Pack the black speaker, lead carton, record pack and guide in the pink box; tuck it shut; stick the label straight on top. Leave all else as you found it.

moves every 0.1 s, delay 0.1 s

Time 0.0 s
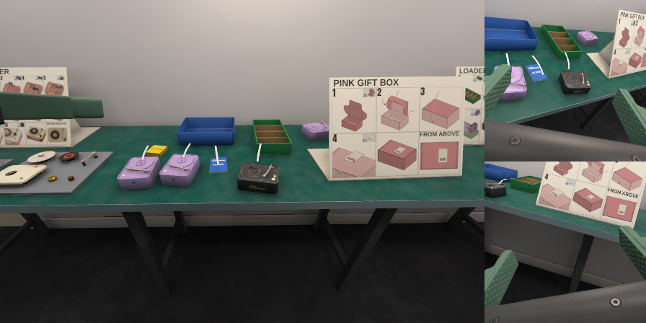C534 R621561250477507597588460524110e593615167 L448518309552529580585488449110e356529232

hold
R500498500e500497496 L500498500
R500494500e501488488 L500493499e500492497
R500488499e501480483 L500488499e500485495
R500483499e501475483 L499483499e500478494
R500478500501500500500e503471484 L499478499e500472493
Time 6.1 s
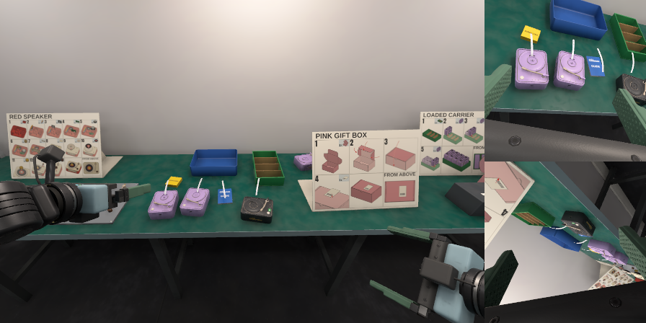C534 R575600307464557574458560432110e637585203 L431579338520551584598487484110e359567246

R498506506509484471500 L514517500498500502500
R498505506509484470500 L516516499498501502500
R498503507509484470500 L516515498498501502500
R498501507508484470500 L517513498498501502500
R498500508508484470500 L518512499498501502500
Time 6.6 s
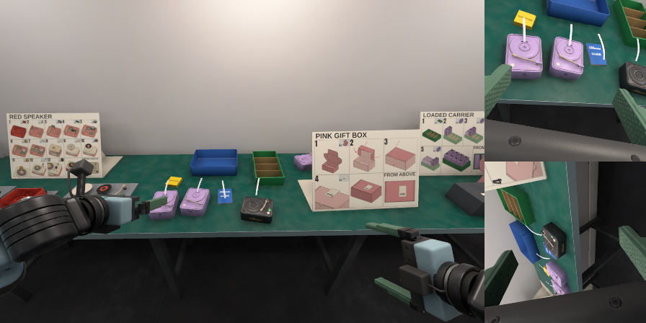C534 R574603311477562575526578443110e638582214 L440589338519556581598490484110e367581254

R497499508508484470500 L519511498499501502500
R497498508507484470500 L519510498499501502500
R497496508506484470500 L519508497500502502500
R497495509506484469500 L520507497500502502500
R497494508506485469500 L520506497500502503500
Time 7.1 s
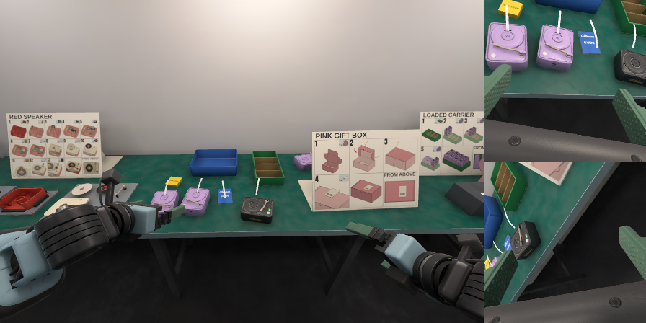C534 R572601316490562578580551470110e635583224 L451594337518557580598494481110e376589260

R496492508506485470500 L521506496500503503500
R496491507504487472500 L519504496500503502500
R496491507503489475500 L517503496500502502500
R495493505503491481500 L513502498501501502500
R496495503502494486500 L509501498501501501500
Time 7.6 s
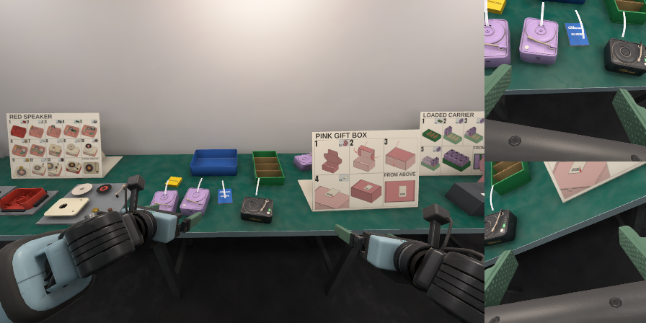C534 R570597320501558582600507494110e633582233 L461596335519558580597499477110e383594266

R498497501501497493500 L505501498500501501500
R500499501500499498500
hold
R500500500
R499498500
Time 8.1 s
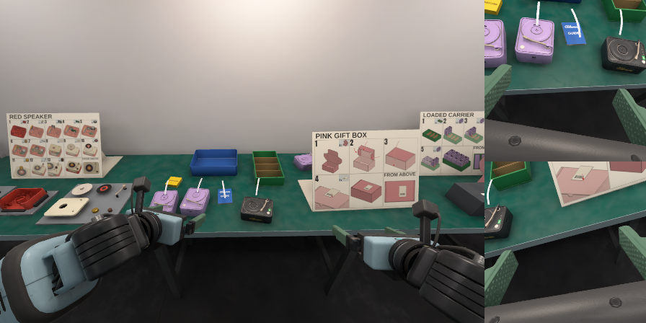C534 R570596320502557582600500497110e632582235 L462596334519558579597500477110e384595266

R499490500
R500481500
R500472500
R500468499501500500500
R500472499
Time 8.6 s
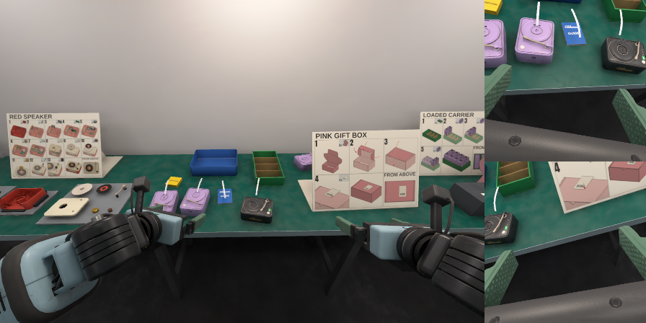C534 R570585320502556583600500497110e632578239 L462596335519558579597500477110e384595266

R500479500
R500488501
R500496501
R500500500
hold
hold
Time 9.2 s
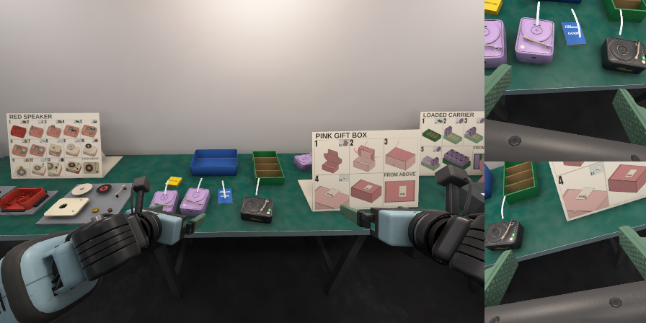C534 R570579320502556583600500497110e632576241 L462596334519558579597500477110e384595266

B500499500
B501497501
B501496502
B502494502
B503492503
B503490504
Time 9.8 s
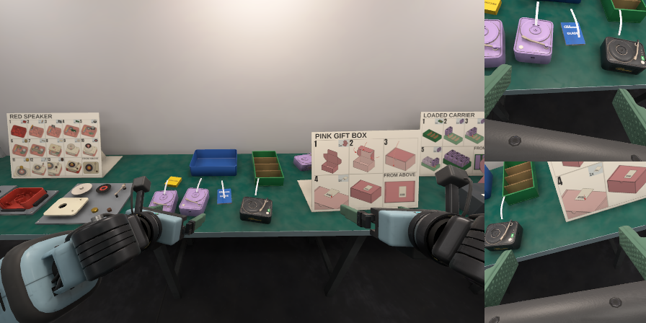C534 R570579320502556583600500497110e633576242 L462596335519558579597500477110e385595266

B503488504
B504486504
B504485505
B505483506
B506481507
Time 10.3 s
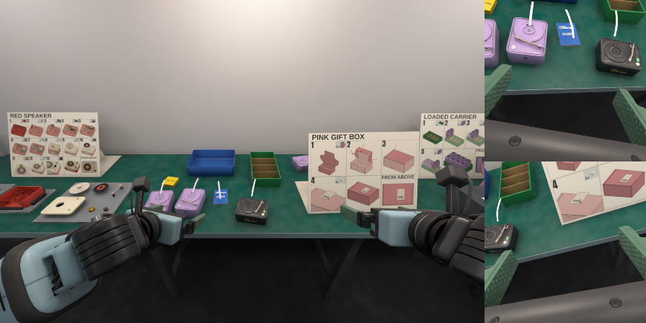C534 R570579320502556583600500497110e633576242 L462596334519558579597500477110e385595266

B506480507
B506479507
B507477508
B507475509
B508474509
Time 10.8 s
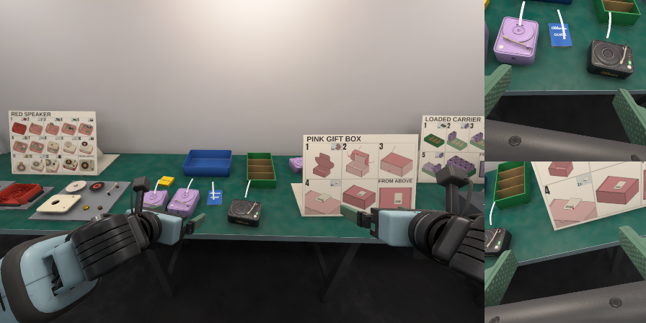C534 R570579320503556583600500497110e634576242 L462596335519558579597500477110e386595266

B508473510
B508471510
B509470510
B509469511
B510468512
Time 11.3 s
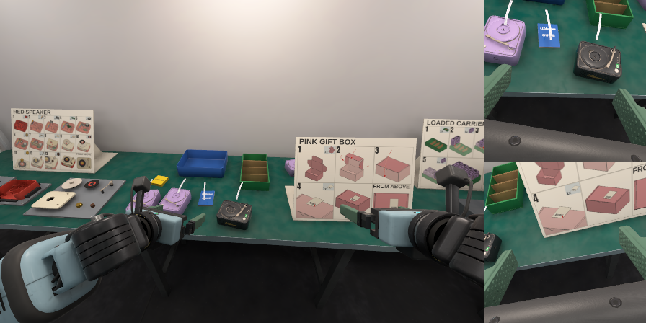C534 R570579320503556583600500497110e632576241 L462596335519558579597500477110e384595267

B510467512
B510466512
B510465512
B511464512
B511463513
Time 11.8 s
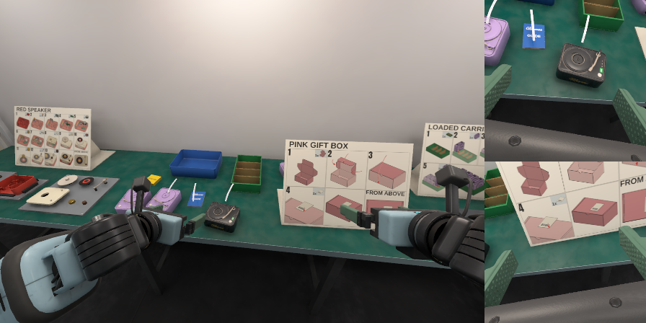C534 R570579320502556583600500497110e634576242 L462596335519558579597500477110e386595266

B511462513
B512462514
B512462514
B512461514
B512461513
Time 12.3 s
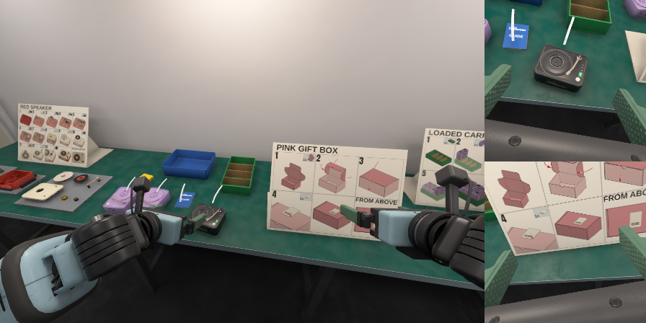C534 R570579320502556583600500497110e632576241 L462596335519558579597500477110e384595266

B512460514
B512460514
B511461514
B511460514
B512460514
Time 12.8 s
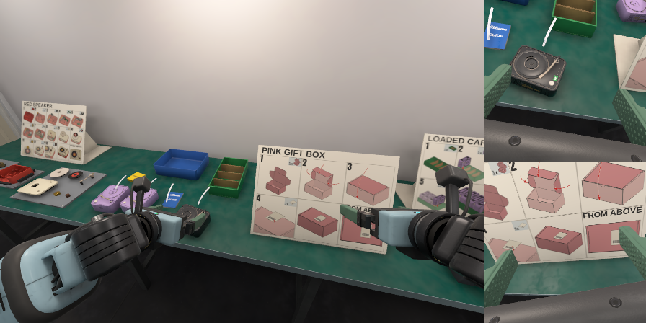C534 R570579320502556583600500497110e634576242 L462596334519558579597500477110e386595266

B512461514
B512461514
B512461513
B512461513
B511462514
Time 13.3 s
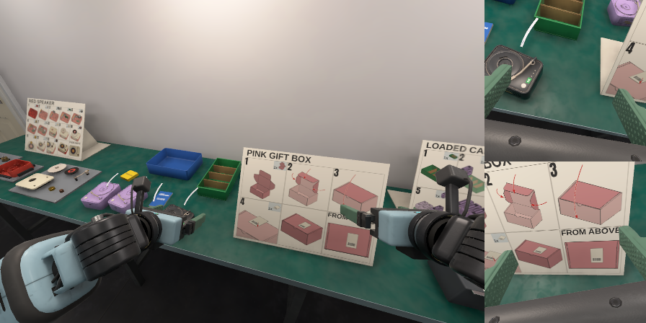C534 R570579320502556583600500497110e634576242 L462596335519558579597500477110e386595266

B511462514
B511463513
B511464512
B511465512
B510465512
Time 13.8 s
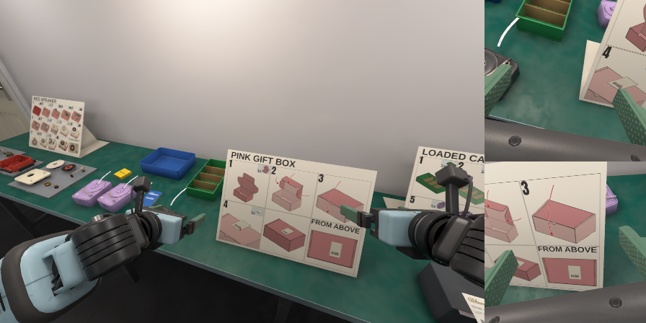C534 R570579320502556583600500497110e634576242 L462596334519558579597500477110e386595266

B510466512
L500500500 B510468512
B509469511
B509470510
B509471510
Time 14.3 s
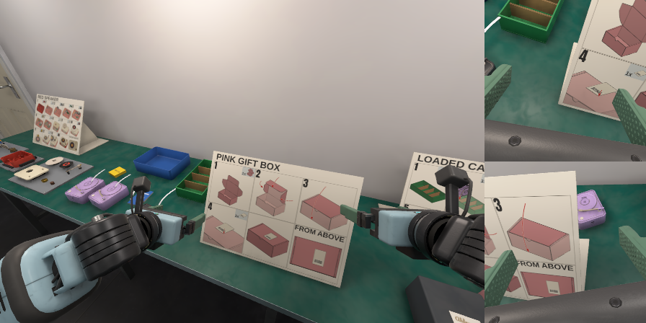C534 R570579320502556583600500497110e634576242 L462596335519558579597500477110e386595266

B508472510
B508473509
B507475509
B507477509
B507478508
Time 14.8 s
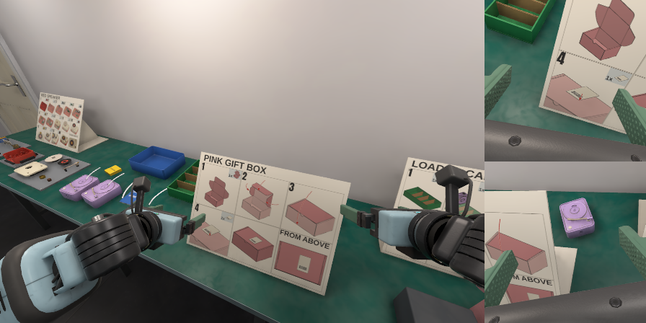C534 R569579320502556583600500497110e632576241 L462596335519558579597500477110e384595266

B506479507
B505481506
B505483506
B505485506
B504486505
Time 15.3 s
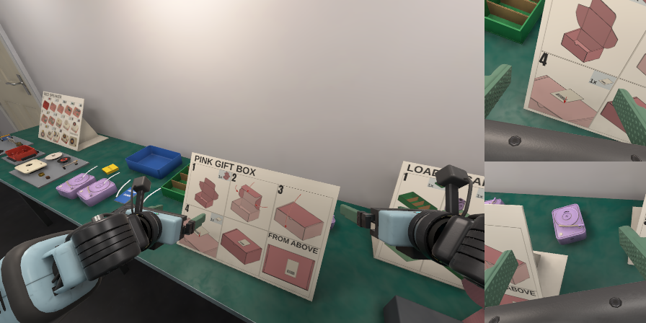C534 R569579320502556583600500497110e632576241 L462596335519558579597500477110e384595266

B503488504
B503489503
B503491503
B502493503
B501495502
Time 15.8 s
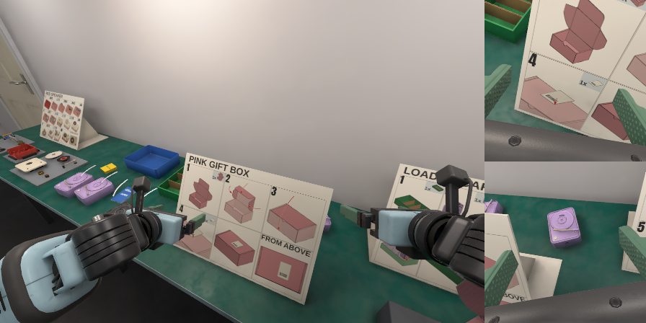C534 R569579320502556583600500497110e632576241 L462596335519558579597500477110e384595266

hold
hold
hold
hold
hold
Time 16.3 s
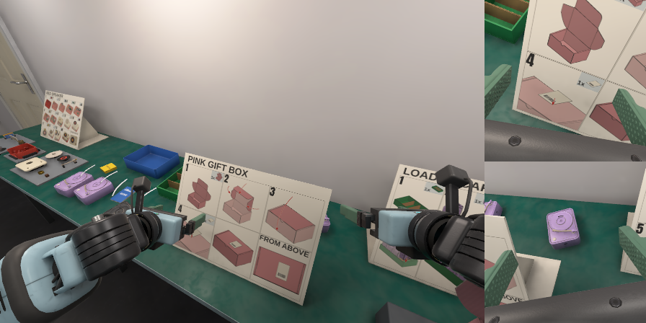C534 R570579320502556583600500497110e632576241 L462596335519558579597500477110e384595266

L487500506498494499500
L472501512497487499500
L459501518495481499500
L451502522494476498500
L446504524494473498500
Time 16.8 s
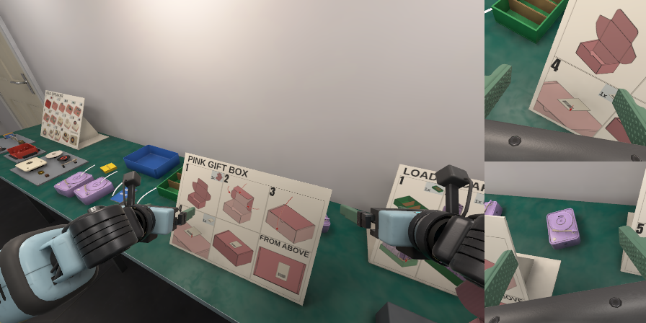C534 R570579320502556583600500497110e632576241 L451597339506561579600498494110e383593266

L445507523494473498500
L446512522494474498500e503500503
L446517521493474498500e505502504
L449522520494475498500
L451525519494476498500
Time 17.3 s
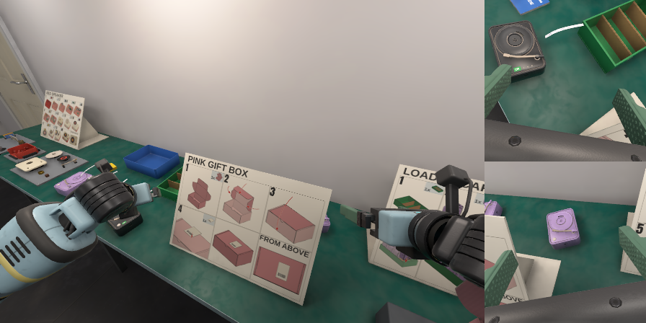C534 R570579320502556583600500497110e632576241 L418603353469572562588496548110e384592268

L454527517494477498500
L458526516495478499500
L466522514496483499500
L476516510498488499500
L488508505499494500500
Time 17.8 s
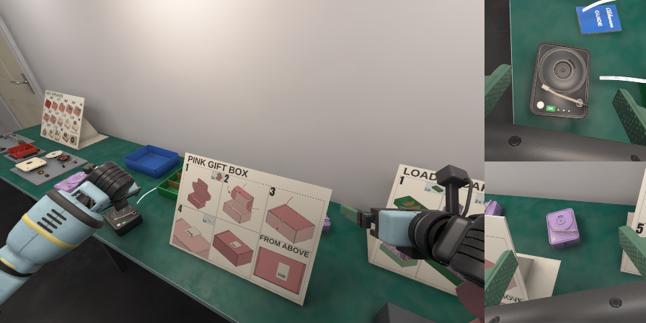C534 R570579320502556583600500497110e632576241 L396617361452579539563500578110e388592273

L497502501
hold
hold
L500511504495500494496
L500522508491499488494
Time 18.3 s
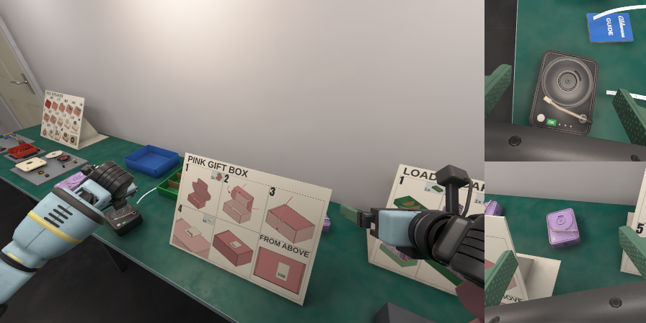C534 R570579320502556583600500497110e632576241 L394619362452580536560500580110e389592274

L500528509492499488500
L500529506494500492500
L500527503497500496500
L500523501
L500518500
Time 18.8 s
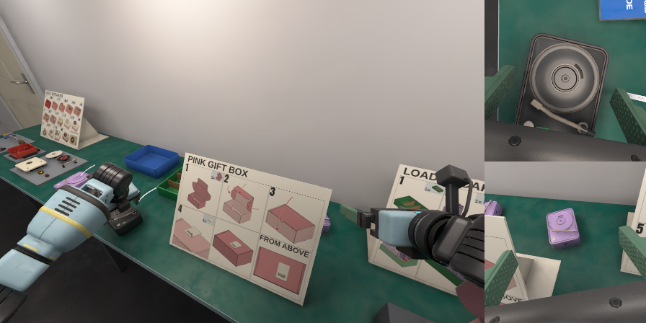C534 R570579320502556583600500497110e632576241 L394632366465590526560500580104e394593277

L499512500
L500505500
L500501500
L500500500
L500500500500500500472
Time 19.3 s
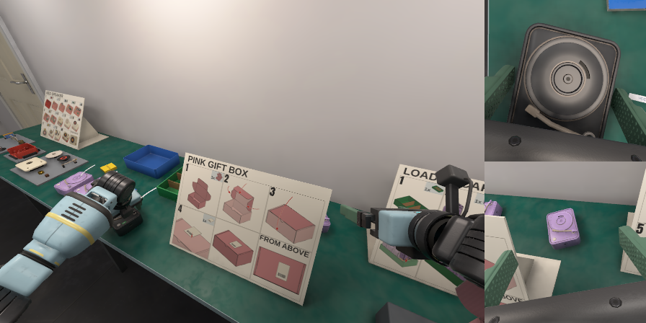C534 R570579320502556583600500497110e632576241 L394638366465590526560500580104e395595276

hold
hold
hold
hold
hold
L500487500
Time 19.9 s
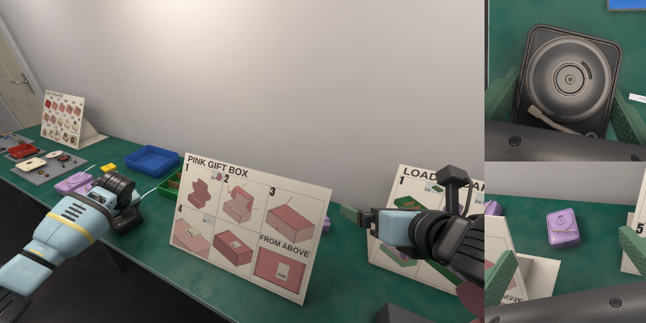C534 R570579320502556583600500497110e632576241 L394638366465590526560500580088e395595276

L501474500500501500500
L505463498501503500500
L513459494503506501500
L526461489506512502500
L537467484508518503500e488505486
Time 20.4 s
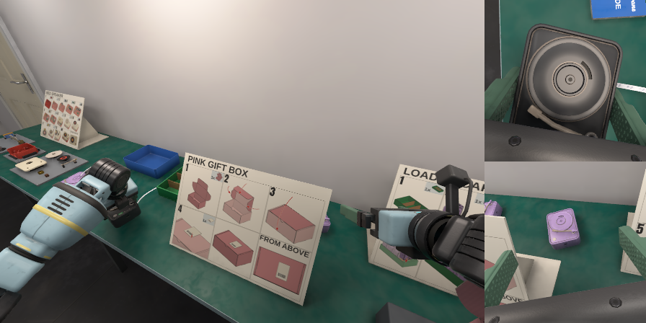C534 R570579320502556583600500497110e632576241 L398621364466588532565498576088e390591275

L543470481509521504500
L545471480509522504500
L545472480510522503500
L545471480510523503500
L546471479510523504500
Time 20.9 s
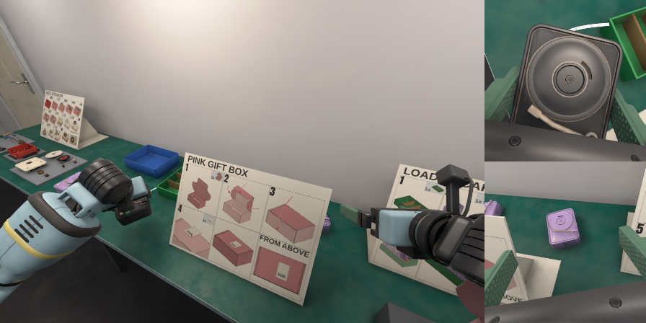C534 R570579320502556583600500497110e632576241 L421604353479578559590492543088e384592269

L547471479510523503500
L546470479510522503500
L546470479510522503500e504500504
L546471480510522503500
L542473481509520503500
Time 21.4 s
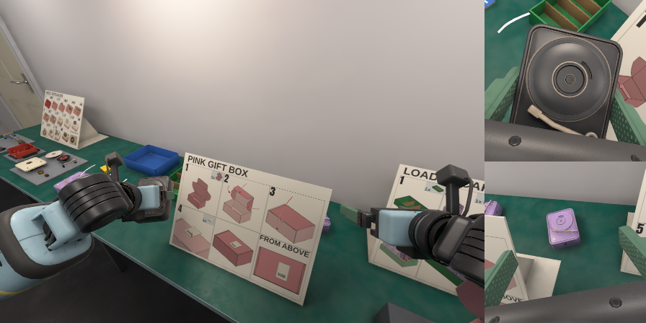C534 R570579320502556583600500497110e632576241 L447588342503564577600495500088e385591270

L535478484507517503500
L525484488505512502500
L513492493503507500500
L504497498
hold
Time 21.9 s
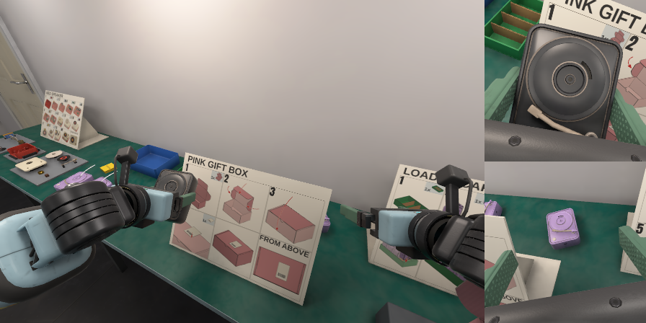C534 R570579320502556583600500497110e632576241 L460580335519556580597500477088e386590273

hold
hold
B496497500
B488492500
B479486500
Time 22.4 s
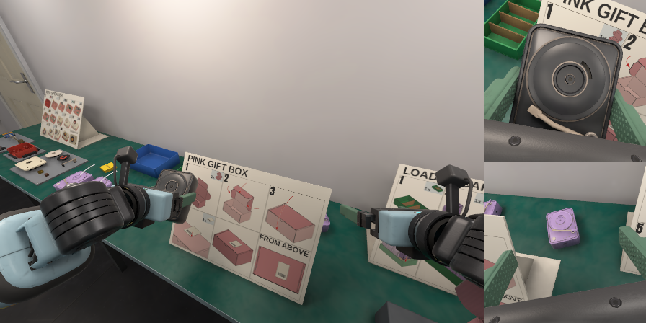C534 R570579320503557582600500497110e632575240 L461580335519556580597499477088e387590272

B471480500
B465475499
B460471499
B456468500
B452466500
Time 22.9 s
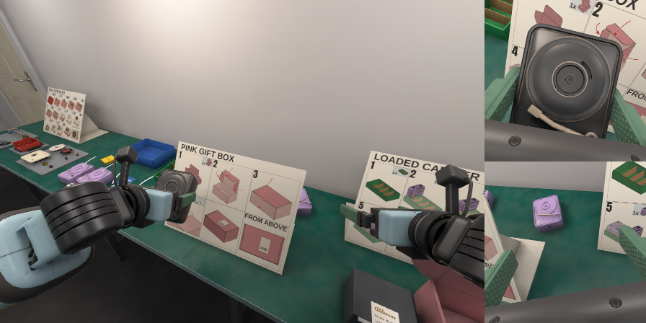C534 R570579320502556583600500497110e632576241 L460580335519556580597500477088e387590273

B451466499
B451466499
B453467500
B456469500
B460472500
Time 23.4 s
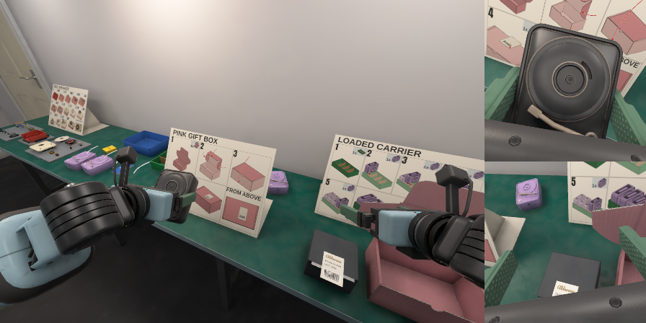C534 R569579320502556583600500497110e632576241 L460580335519556581597500477088e386590273

B465476500
B472481500
B481486499
L499501503500500500500 B489492499
L499501503 B496496499
